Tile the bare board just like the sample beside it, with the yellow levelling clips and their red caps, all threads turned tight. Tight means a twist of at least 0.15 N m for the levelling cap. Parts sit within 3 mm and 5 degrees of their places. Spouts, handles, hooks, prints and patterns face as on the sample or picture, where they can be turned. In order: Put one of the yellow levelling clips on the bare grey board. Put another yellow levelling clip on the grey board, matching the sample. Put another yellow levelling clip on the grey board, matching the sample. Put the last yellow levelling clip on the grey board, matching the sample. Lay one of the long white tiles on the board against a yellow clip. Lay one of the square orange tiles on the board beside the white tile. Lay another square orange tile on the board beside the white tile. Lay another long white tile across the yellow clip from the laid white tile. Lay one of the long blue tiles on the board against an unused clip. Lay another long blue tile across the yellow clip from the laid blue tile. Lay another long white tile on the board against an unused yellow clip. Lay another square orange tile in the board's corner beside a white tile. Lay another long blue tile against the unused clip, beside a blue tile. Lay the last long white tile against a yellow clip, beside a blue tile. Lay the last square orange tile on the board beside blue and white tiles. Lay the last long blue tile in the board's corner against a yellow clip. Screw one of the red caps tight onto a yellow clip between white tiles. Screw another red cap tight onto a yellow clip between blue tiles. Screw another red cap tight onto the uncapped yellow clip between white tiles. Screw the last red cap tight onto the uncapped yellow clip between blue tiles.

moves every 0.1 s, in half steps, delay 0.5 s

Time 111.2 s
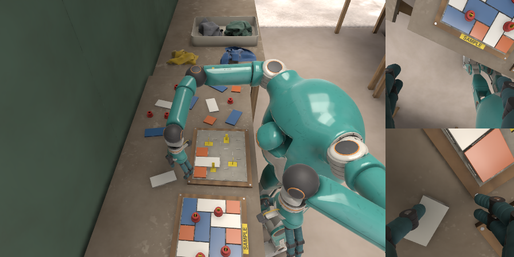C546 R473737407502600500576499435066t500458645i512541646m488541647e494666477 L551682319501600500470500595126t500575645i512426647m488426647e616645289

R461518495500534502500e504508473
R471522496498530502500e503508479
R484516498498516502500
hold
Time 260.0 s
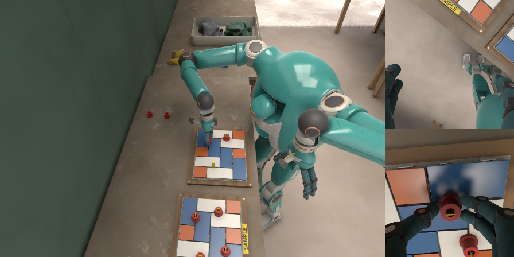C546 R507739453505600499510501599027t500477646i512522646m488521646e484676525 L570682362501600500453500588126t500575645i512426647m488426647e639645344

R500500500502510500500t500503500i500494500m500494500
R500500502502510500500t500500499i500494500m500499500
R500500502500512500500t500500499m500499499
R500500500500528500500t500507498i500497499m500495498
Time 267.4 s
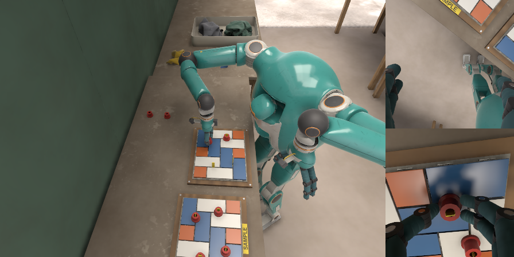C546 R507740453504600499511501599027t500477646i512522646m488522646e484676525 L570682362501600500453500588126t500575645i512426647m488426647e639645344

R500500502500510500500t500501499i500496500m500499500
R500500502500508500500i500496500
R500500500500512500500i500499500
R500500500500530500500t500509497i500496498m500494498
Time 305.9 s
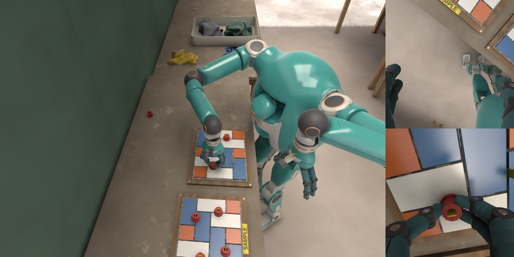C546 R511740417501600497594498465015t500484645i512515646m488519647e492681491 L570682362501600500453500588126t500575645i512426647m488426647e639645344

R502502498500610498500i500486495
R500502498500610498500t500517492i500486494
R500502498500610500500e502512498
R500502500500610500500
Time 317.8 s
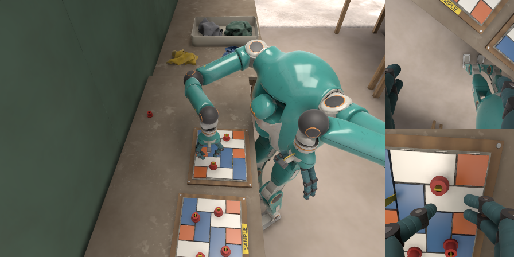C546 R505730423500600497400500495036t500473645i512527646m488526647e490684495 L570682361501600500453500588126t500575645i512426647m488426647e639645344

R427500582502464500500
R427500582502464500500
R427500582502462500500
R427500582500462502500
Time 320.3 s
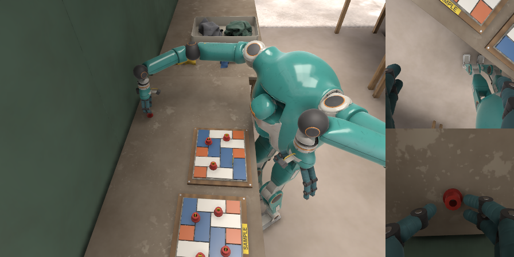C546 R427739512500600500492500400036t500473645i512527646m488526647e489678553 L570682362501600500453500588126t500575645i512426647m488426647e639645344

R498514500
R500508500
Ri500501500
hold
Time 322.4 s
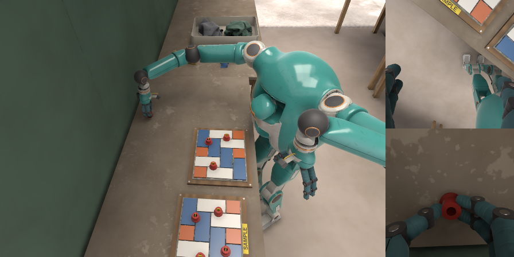C546 R426747511500600499491499400016t500483645i512516646m488517646e489682551 L570682362501600500453500588126t500575645i512426647m488426647e639645344

R504464496500492502500t500512496
R517448485500486502500i500491497
R536444472500478502500t500512495m500490497
R555448455500472502500
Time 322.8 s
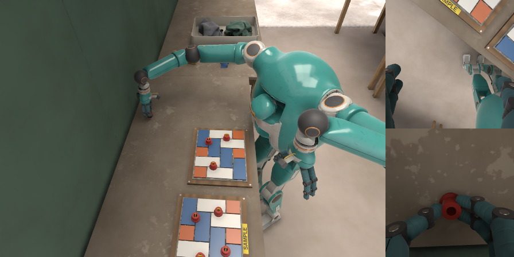C546 R426747511500600499491499400016t500483645i512516646m488517646e489682551 L570682362501600500453500588126t500575645i512426647m488426647e639645344

R571462442500468502500t500513495
R580474434500466502500i500490496m500489496
R584484432500466502500t500514494i500489496m500488496e502490504
R584492430500466502500i500488496
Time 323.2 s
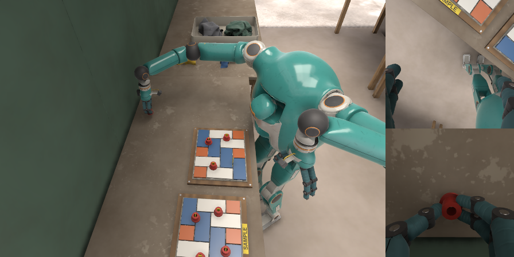C546 R429738509499600499500499400016t500483645i512516646m488517646e490679553 L570682362501600500453500588126t500575645i512426647m488426647e639645344

R584496430498466502500
R584502430498466502500t500515494
R584502430498466502500
R584502430498466502500
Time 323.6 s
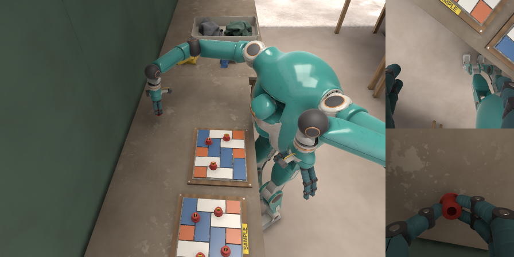C546 R444731496496600499524499403016t500483645i512516646m488517646e491675557 L570682362501600500453500588126t500575645i512426647m488426647e639645344

R584500430498466502500
R582500430498466502500
R582500430498466502500
R584500430498466502500
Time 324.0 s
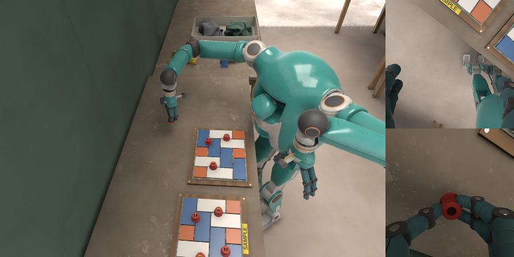C546 R463730481494600496548500412016t500484645i512516646m488517646e490676555 L570682362501600500453500588126t500575645i512426647m488426647e639645344

R584500430496466502500e488508431
R584500430496466502500e492506427
R584500430498466500500
R584498428498466500500
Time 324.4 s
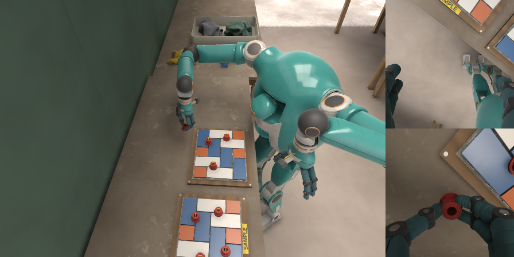C546 R481730466493600494569500427016t500484645i512516646m488517646e487679546 L570682362501600500453500588126t500575645i512426647m488426647e639645344

R584502430496466502500
R582502430496466502500
R582500432496466500500
R576500436496470500500
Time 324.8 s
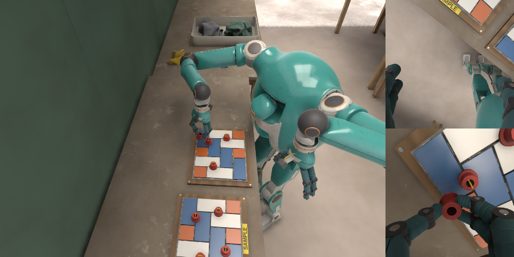C546 R500730451494599490585500447016t500484645i512516646m488517646e485681531 L570682362501600500453500588126t500575645i512426647m488426647e639645344

R567500444496474500500
R557500455498478500500
R542500466498484500500
R523500481498492500500
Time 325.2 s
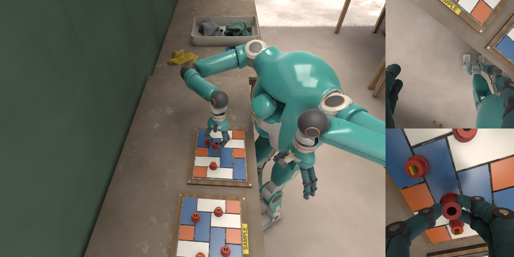C546 R518730436496599486596500471016t500484645i512516646m488517646e486684512 L570682362501600500453500588126t500575645i512426647m488426647e639645344

R506500494
hold
hold
hold
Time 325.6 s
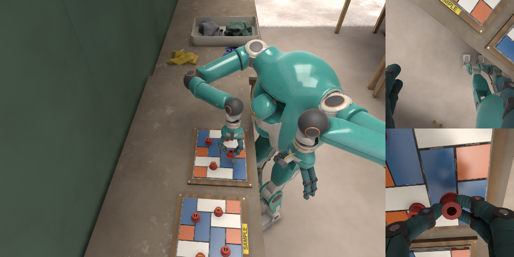C546 R532730424498599484599500489016t500484645i512516646m488517646e490684496 L570682361501600500453500588126t500575645i512426647m488426647e639645344

hold
R500506500500500498500
R498510502
R498510502500500498500
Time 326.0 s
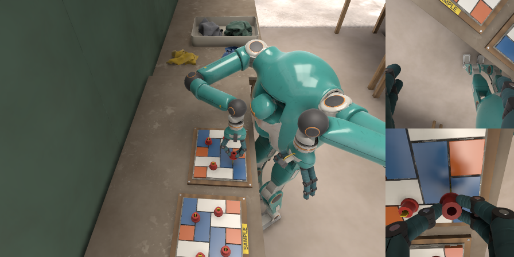C546 R534730423499599483600500491016t500484645i512516646m488517646e492684493 L570682362501600500453500588126t500575645i512426647m488426647e639645344

R500508500
R500504496
R498502494
R498502494504500500500
R500506496510500499500
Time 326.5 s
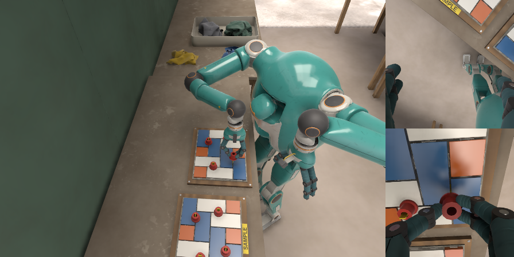C546 R533731423500599483600499491016t500484645i512516646m488517646e491685493 L570682362501600500453500588126t500575645i512426647m488426647e639645344

R500508496516500499500
R500510496520500499500
R500510498516500499500
R500510500
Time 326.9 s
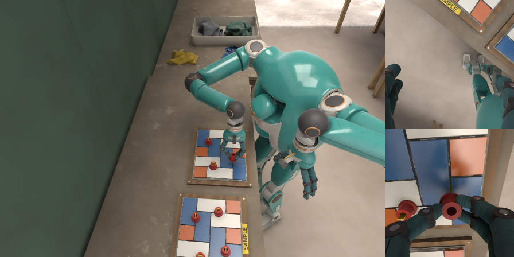C546 R533732422500599484600498491016t500484645i512516646m488517646e492686493 L570682362501600500453500588126t500575645i512426647m488426647e639645344

R500512502502500500500
R500512500
R500512498502500500500
R500512500
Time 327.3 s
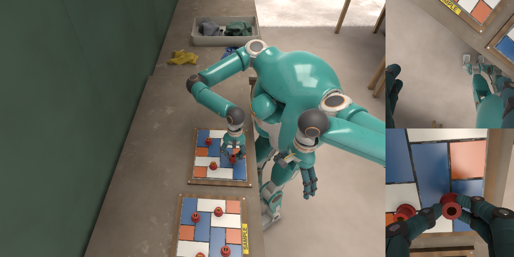C546 R533734422501600496600499491016t500484645i512516646m488517646e494685488 L570682361501600500453500588126t500575645i512426647m488426647e639645344

R500512500
R500508500
R500504500
hold
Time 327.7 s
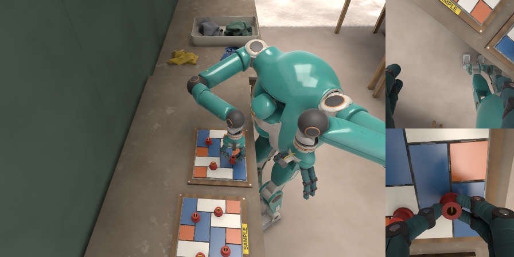C546 R533737422501600498600499491016t500484645i512516646m488517646e495686487 L570682362501600500453500588126t500575645i512426647m488426647e639645344

hold
R500502500502520500500t500516493i500487495m500486495
R500502500502542500500t500517493i500486495
R502502502500570500500m500485494
R502502502500594500500
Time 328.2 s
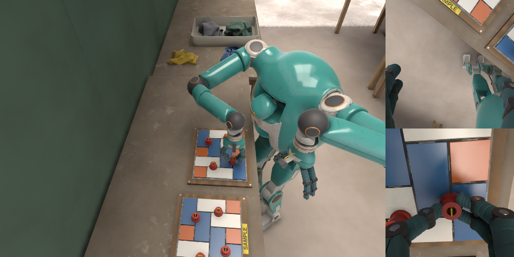C546 R533738422501600499600499491016t500484645i512516646m488517646e495687487 L570682362501600500453500588126t500575645i512426647m488426647e639645344

R502504502500606500500
R502504500500608500500e500502500
R502502500502608500500e496490500
R502502500502608500500
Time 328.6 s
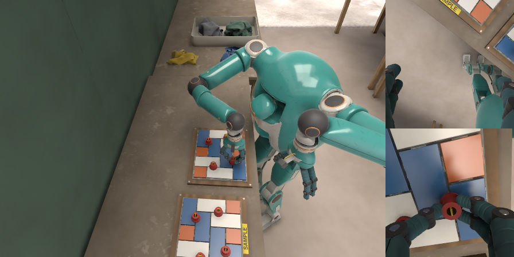C546 R533738422501600499596498470015t500484645i512516646m488516646e495687487 L570682362501600500453500588126t500575645i512426647m488426647e639645344

R502502500500608500500
R502502500500608500500e500502500
R502502498500608500500e498490498
R502504498502608500500
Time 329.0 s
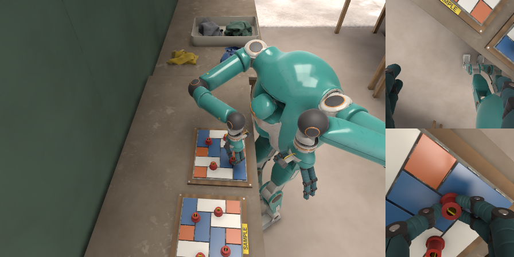C546 R534738422501600499548498412015t500483645i512516646m488516646e496690487 L570682362501600500453500588126t500575645i512426647m488426647e639645344

R500504498502608500500
R500502498500608500500e498496500
R500502498500608500500e496488500
R500504498500606500500
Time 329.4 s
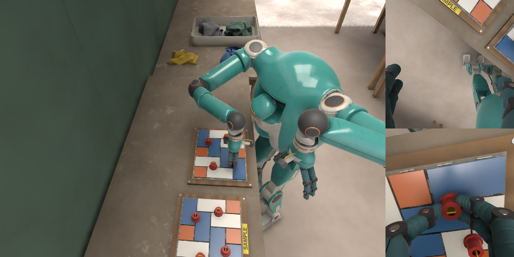C546 R534739422501600499471499404015t500483645i512516646m488516646e496690487 L570682362501600500453500588126t500575645i512426647m488426647e639645344

R500504498500606500500
R500502498500606500500e500498498
R498502498502606500500e498488498
R498502498502600500500
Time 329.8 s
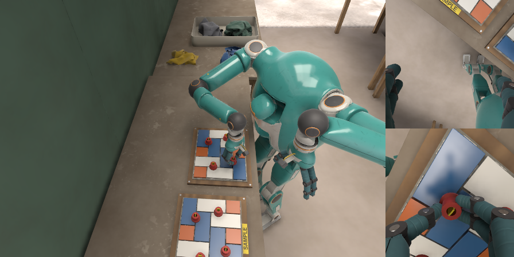C546 R534739422501600499411501454015t500483645i512516646m488516646e496690486 L570682362501600500453500588126t500575645i512426647m488426647e639645344

R500502498500564500500
hold
R500502500500504500500
hold
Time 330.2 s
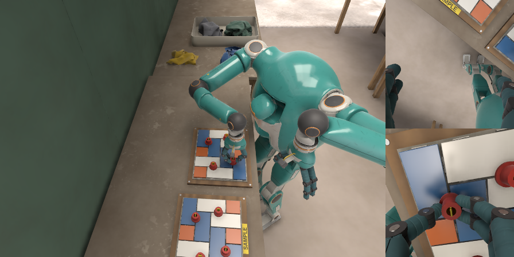C546 R534739421501600499405502531015t500483645i512516646m488516646e496691486 L570682362501600500453500588126t500575645i512426647m488426647e639645344

hold
R500502500500494500500t500513494i500490496m500489496
R500502500500488500500t500505498i500497499m500496499
R500502500500474500500t500499500i500501500m500501500
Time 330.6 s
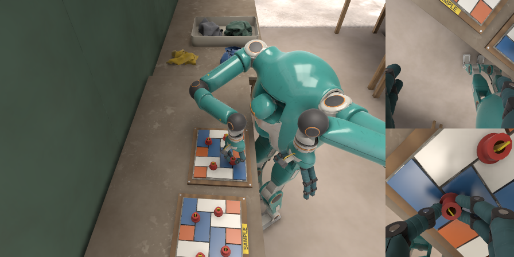C546 R534739421501600499424502565015t500483645i512516646m488516646e497691486 L570682362501600500453500588126t500575645i512426647m488426647e639645344

R500502500500456498500t500498500i500502500m500502500
R500502500500428498500t500497500i500503500m500503500
R500502500498404500500t500497500i500503500m500504500
R500500502498394500500e492476502
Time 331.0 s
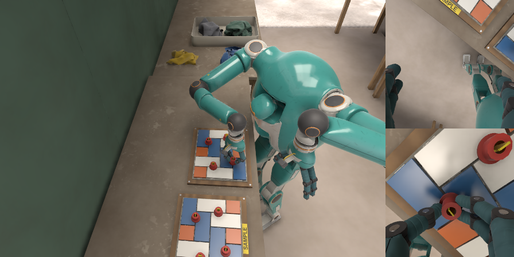C546 R534739421501600499422501563016t500483645i512516646m488516646e497691486 L570682362501600500453500588126t500575645i512426647m488426647e639645344

R500500502500392500500
R500498502500392500500t500499500i500501500
R500500502498394500500t500499500i500501500
R498500502498394500500t500499500i500501500
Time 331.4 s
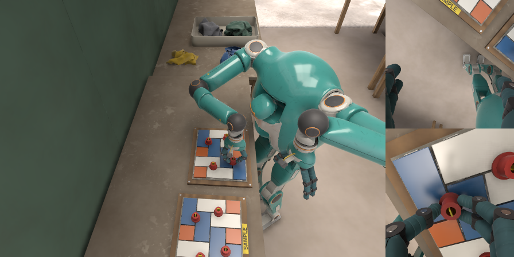C546 R534739421502600499404502527022t500480645i512519646m488519646e496690486 L570682362501600500453500588126t500575645i512426647m488426647e639645344

R498500502500392500500t500499500i500501500
R500500502500392500500
R498500502500394500500
R498500502500392500500
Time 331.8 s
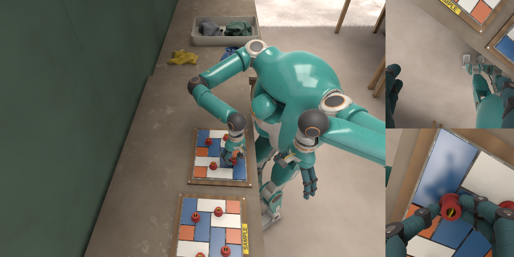C546 R535739421501600499414501449026t500478645i512521646m488521646e495686486 L570682362501600500453500588126t500575645i512426647m488426647e639645344

R498500500500392500500e496482500
R498500500500394500500
R498500498500394500500
R498500500500392500500
